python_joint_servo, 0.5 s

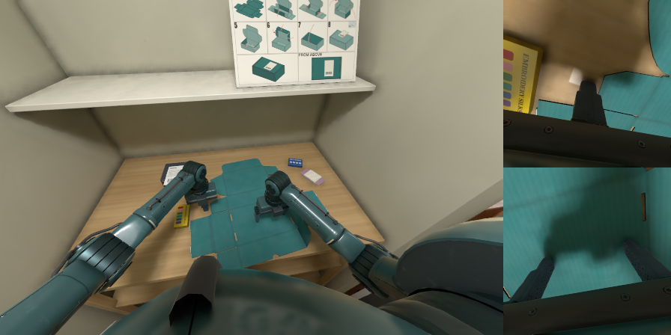R joints 19 19 -30 97 24 -99 28, 436 -176 18, 8 0 -100, 5 -100 0, 100. L joints 48 4 -51 54 37 -88 40, 536 72 13, -1 1 -100, 7 -100 -1, 0. Torso joints 474. Base. Head -14 43. Camera 110 -20 607, 71 -17 -68, -24 -97 0
right.servo_j([0.326, 0.336, -0.516, 1.690, 0.419, -1.734, 0.486])
right.gripper.move(0.100)
left.servo_j([0.838, 0.070, -0.895, 0.941, 0.650, -1.536, 0.696])
left.gripper.move(0.000)
torso.move(0.474)
base.move(0.000, 0.000, 0.000)
head.move(-0.239, 0.751)

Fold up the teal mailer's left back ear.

right.servo_j([0.320, 0.329, -0.522, 1.634, 0.413, -1.682, 0.470])
left.servo_j([0.844, 0.050, -0.897, 0.898, 0.645, -1.514, 0.686])
torso.move(0.473)
